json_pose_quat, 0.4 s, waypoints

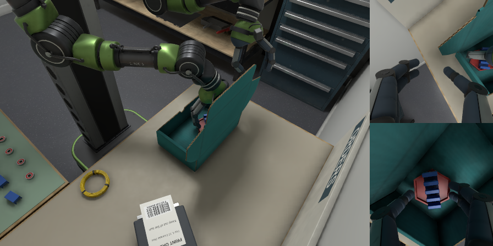R 551 68 857, 10 -10 -99, -67 -74 0, 69, tips 0 -44 146, 12 42 147, -12 43 147. L 592 221 995, 55 -4 -83, -54 -78 -32, 48, tips 0 33 145, 12 -32 147, -12 -32 146. Base. Camera 787 -359 1447, -39 48 -78, 76 65 2
{"right": {"position": [0.551, 0.068, 0.857], "rotation": [0.027, 0.931, -0.357, 0.066], "gripper": 0.069, "thumb": [0.000, -0.044, 0.146], "index": [0.012, 0.042, 0.147], "middle": [-0.012, 0.043, 0.147]}, "left": {"position": [0.592, 0.221, 0.995], "rotation": [0.079, -0.901, 0.323, -0.279], "gripper": 0.048, "thumb": [0.000, 0.033, 0.145], "index": [0.012, -0.032, 0.147], "middle": [-0.012, -0.032, 0.146]}, "base": [0.000, 0.000, 0.000]}

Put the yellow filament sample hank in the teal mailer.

{"right": {"position": [0.549, 0.058, 0.910], "rotation": [0.029, 0.934, -0.349, 0.065], "gripper": 0.070, "thumb": [0.000, -0.043, 0.146]}, "left": {"index": [0.012, -0.033, 0.147]}}
